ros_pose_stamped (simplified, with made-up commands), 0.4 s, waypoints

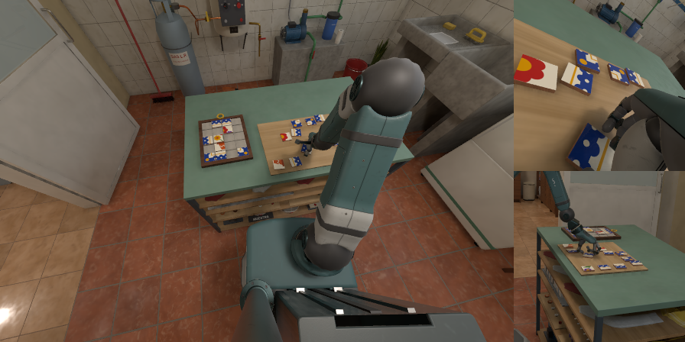R 544 -92 18, 3 10 -99, 93 -36 0, 33, tips 16 14 109, 15 79 110, 6 44 74. Base. Camera 7 172 723, 50 -1 -87, -2 -100 0
pose: {position: {x: 0.5440, y: -0.0922, z: 0.0176}, orientation: {x: -0.823, y: -0.565, z: -0.041, w: 0.031}}
gripper: {position: 0.0326}
thumb: {thumb_x: 0.0159, thumb_y: 0.0140, thumb_z: 0.1090}
index: {index_x: 0.0155, index_y: 0.0793, index_z: 0.1099}
middle: {middle_x: 0.0057, middle_y: 0.0439, middle_z: 0.0737}
base: {forward: 0.0000, left: 0.0000, turn_left: 0.000}

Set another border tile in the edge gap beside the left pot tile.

pose: {position: {x: 0.5444, y: -0.0921, z: 0.0097}, orientation: {x: -0.823, y: -0.566, z: -0.042, w: 0.031}}
gripper: {position: 0.0314}
thumb: {thumb_x: 0.0159, thumb_y: 0.0159, thumb_z: 0.1084}
index: {index_x: 0.0159, index_y: 0.0773, index_z: 0.1093}
middle: {middle_x: 0.0057, middle_y: 0.0437, middle_z: 0.0734}
